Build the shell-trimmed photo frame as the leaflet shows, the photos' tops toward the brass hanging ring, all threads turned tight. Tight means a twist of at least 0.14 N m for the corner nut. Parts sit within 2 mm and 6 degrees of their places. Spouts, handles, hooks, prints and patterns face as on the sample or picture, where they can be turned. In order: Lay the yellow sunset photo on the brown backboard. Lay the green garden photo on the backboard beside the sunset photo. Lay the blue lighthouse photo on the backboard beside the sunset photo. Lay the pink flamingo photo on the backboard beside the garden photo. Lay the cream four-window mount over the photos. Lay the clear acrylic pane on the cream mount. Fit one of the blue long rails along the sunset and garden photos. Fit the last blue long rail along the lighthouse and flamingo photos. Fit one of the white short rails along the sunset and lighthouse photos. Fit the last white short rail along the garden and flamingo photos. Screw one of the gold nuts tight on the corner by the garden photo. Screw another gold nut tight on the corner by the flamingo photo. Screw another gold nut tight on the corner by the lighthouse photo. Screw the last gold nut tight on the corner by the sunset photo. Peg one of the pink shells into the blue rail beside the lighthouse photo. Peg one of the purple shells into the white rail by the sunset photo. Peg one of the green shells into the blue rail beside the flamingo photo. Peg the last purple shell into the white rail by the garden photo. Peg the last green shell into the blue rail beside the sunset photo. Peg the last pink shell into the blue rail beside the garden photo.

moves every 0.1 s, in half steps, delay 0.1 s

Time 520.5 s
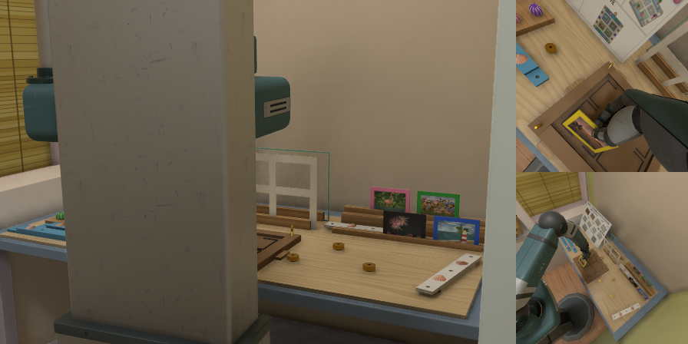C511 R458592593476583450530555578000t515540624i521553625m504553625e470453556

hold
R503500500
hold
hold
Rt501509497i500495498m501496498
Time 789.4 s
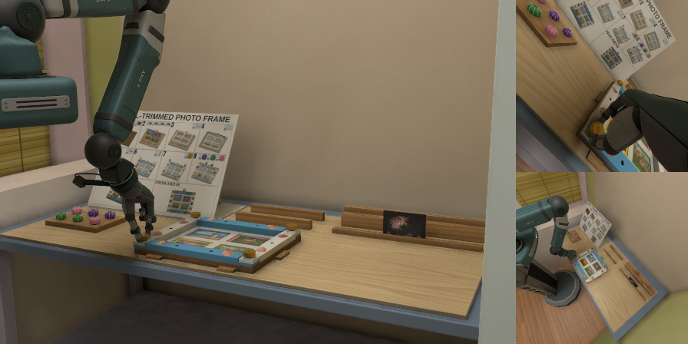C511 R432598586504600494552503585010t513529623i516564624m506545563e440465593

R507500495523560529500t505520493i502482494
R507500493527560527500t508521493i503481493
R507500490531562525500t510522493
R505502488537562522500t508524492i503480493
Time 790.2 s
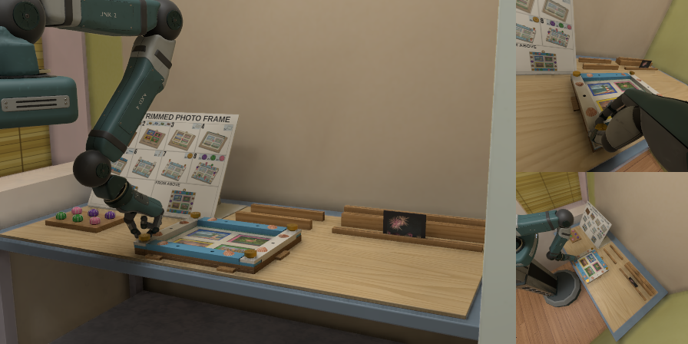C511 R432599586485587547597503525003t520534623i519559624m506545563e447481589

Rt498520492i500481492
R501498490
Rt498521492
Rt498514495i500488495m500500502
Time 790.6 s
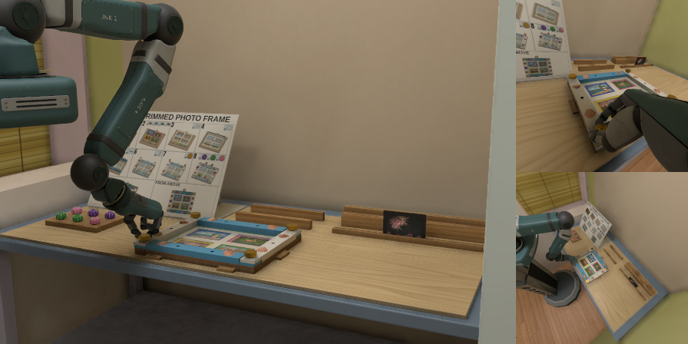C511 R432599587485586548597503524003t519533623i518558624m506545563e447482589

Rt496500500i498501500m500499506
Rt496491501i497511501m500497509
Rt496490501i497512501m500499509
Rt496491501i498510501
Rt498496500m500501502
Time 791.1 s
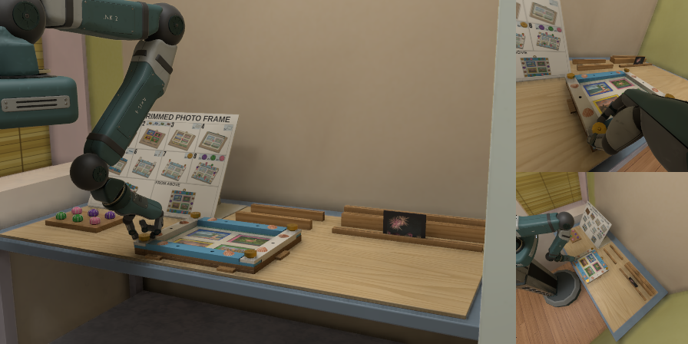C511 R432598585485586548597504523014t516526624i516567625m506542572e447482589

Ri498506501m500501501
R500502503t500501500
Ri499503500
R499500501i501498499
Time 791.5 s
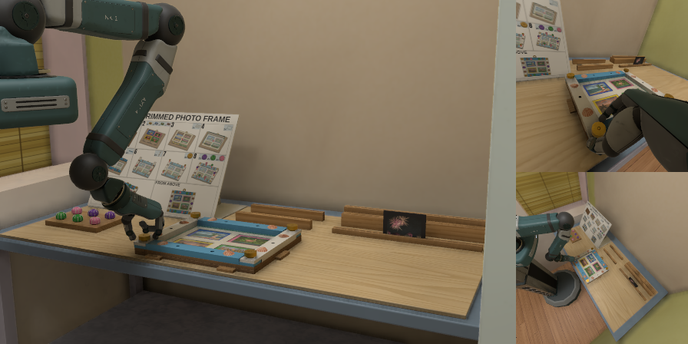C511 R432598585485586548597504523022t515522624i514575626m506544574e447482589

Ri501496500
R500500500497496497500i501496500
R500498506473468489500i500496500
R499496513447436479500
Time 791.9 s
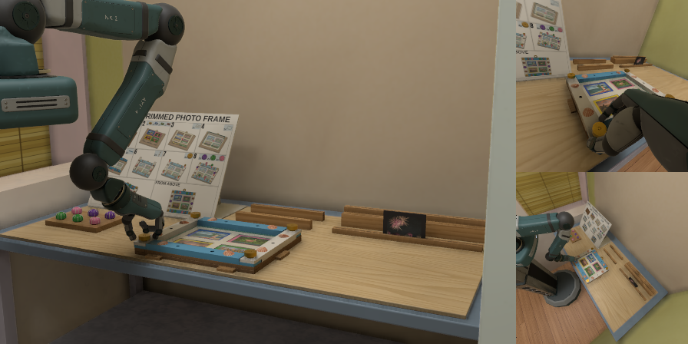C511 R432598585485588546596503526021t515523625i515573626m506544574e447479589

R498498514442420472500i500496499
R495500512449416467500
R492500509460416464500i501498500
R490500508467416459500
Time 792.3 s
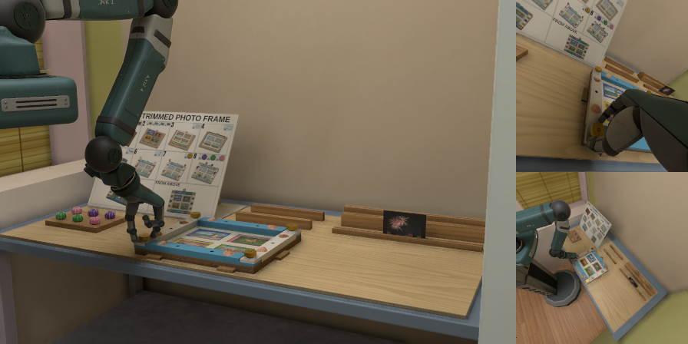C511 R433598586494600502568503573019t515523625i515569625m506544574e442465591

R489502503475416453500
R487504502480416447500i500501500
R487506496487416437500
R486508495494420432500
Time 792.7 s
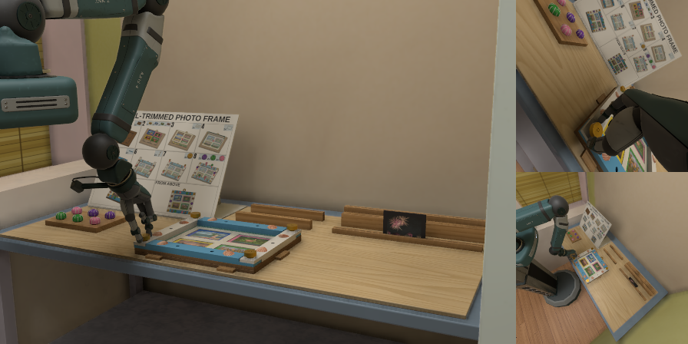C511 R432598586526596491524503597019t515523625i515569625m506544574e438467595

R490506496498450452500
R496504499499480480500
Ri500501501
Ri500502501
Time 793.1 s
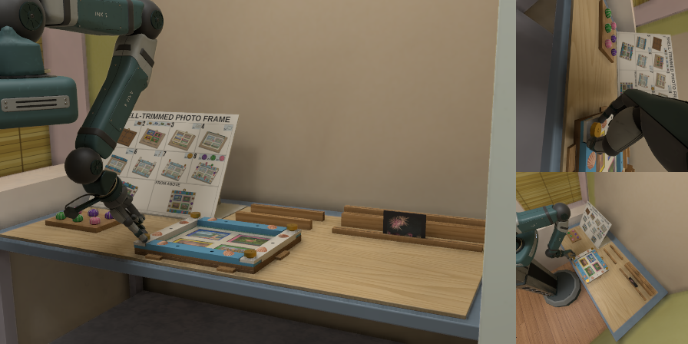C511 R432598586557582504487504599019t515523625i515569625m506544574e434478598

Rt500506500i500496501
R501502499i500495500
R501502496500502500500t500503500i500493500
R504502496t501505499i501494499
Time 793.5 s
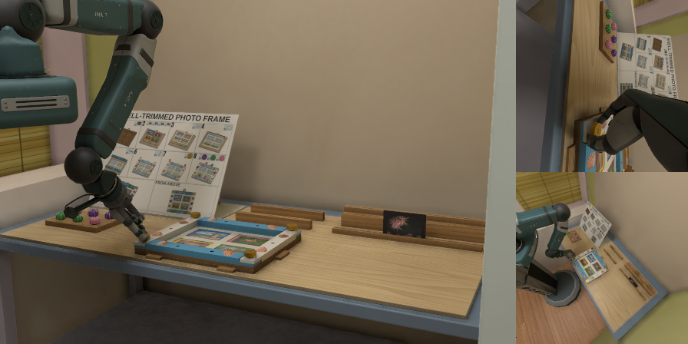C511 R431598586557582504487504599016t515525625i515568626m506544574e434478598

R503502497502506504500t502515496i503485496m500500497
R506500500500526524500t503526491i505475490
R509498502500546545500t503532487i506469485m500500497
R509498502503560554500m500500497
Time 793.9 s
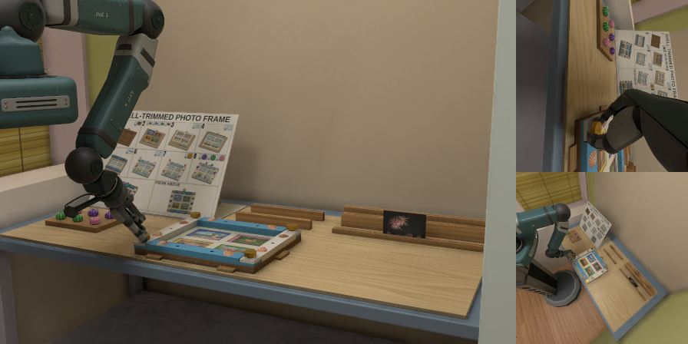C511 R432598585552585501493503600011t515528624i516564626m506544572e435476598

R510500501507562549500t503532487i504469486m500500497
R508498500509562543500t505532487m500500497
R510500498513562539500t506530489i504474489m500500497
R508500497516560533500t508531487i503472487m500500497
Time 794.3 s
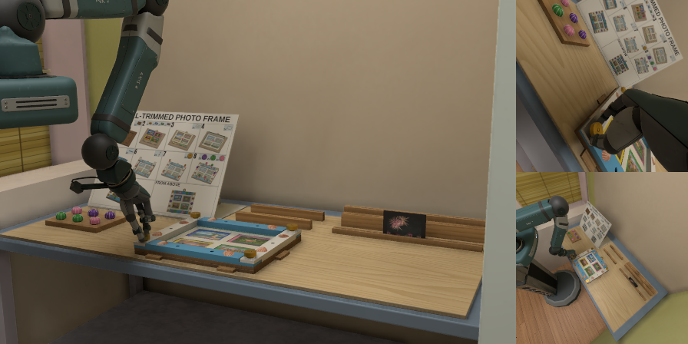C511 R432598586518598490534503594009t511529624i517562625m507544569e439465594

R508500494519560530500t510530488i502474488m500500497
R507502493523560529500t513528489i502475489m500500497
R505502491527562527500
R504502490531562525500t517527490i502475489m500501498
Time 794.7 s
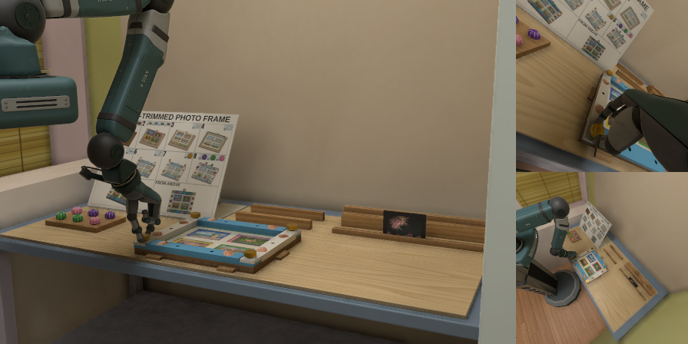C511 R432598586491599505573503568008t505530623i516562625m507544564e443466591

R504502487535560524500t518524491i504477491
R499504489544560520500t517521493i503480492
R497504492546556517500t517518494i503481493
R498504493533536511500t511516496
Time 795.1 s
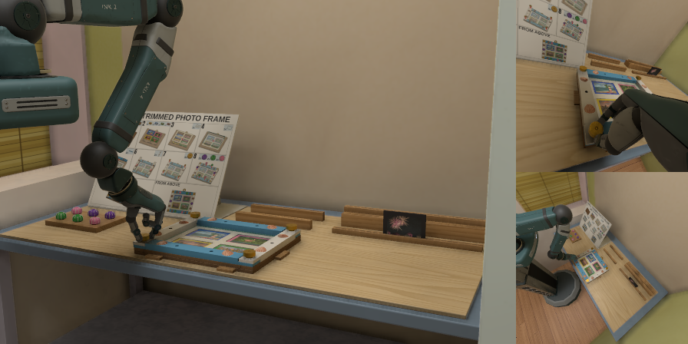C511 R432598585484591537594504533005t505534621i515564625m507545563e447478589

Ri504478492
Rt512516495i505475491
Rt511514495i504477491
Rt510513496i502477491
